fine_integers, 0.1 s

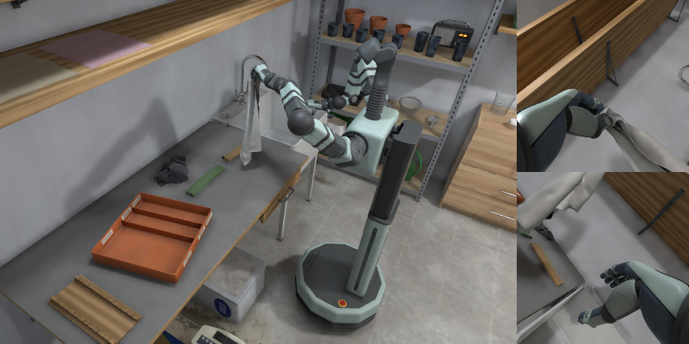R 463 -238 1065, 55 17 -82, 78 25 57, 66, tips 13 0 104, 18 79 105, 4 79 105, -10 79 102. L 575 87 1370, 71 -31 -63, -57 26 -78, 0, tips 14 -39 102, 19 -49 106, 4 -49 104, -10 -39 100. Base. Camera -202 1400 2039, 39 -68 -62, -86 -52 3
46307,-23832,106548,15964,21752,6854,6596,1271,4,10444,1766,7861,10522,378,7858,10504,-1041,7918,10192,57482,8703,137041,-13489,20713,-9846,0,1363,-3887,10170,1907,-4869,10603,364,-4926,10401,-979,-3870,9961,0,0,0

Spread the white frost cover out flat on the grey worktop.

46273,-23802,106570,15959,21747,6851,6566,1283,4,10448,1765,7807,10557,377,7837,10504,-1048,7937,10196,58208,8123,136976,-13491,20708,-9842,0,1753,-6566,8460,1562,-2476,9396,401,-4055,10001,-980,-3933,10026,-660,495,0
